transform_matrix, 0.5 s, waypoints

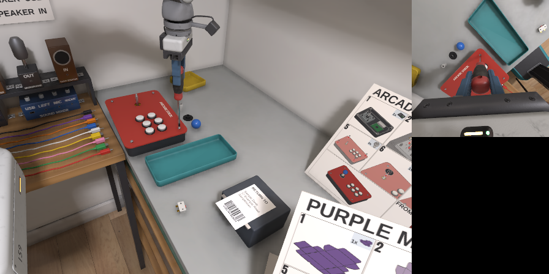R 579 251 228, 0 1 -100, -64 -77 -1, 31. Base. Camera 316 -346 554, 40 66 -63, 88 -48 6
matrix: 0.769 -0.639 0.002 0.579 -0.639 -0.769 0.006 0.251 -0.002 -0.006 -1.000 0.228; gripper: 0.031
base: 0.000 0.000 0.000

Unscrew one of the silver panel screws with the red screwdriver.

matrix: -0.275 -0.961 0.006 0.578 -0.961 0.275 0.000 0.251 -0.001 -0.006 -1.000 0.228; gripper: 0.022
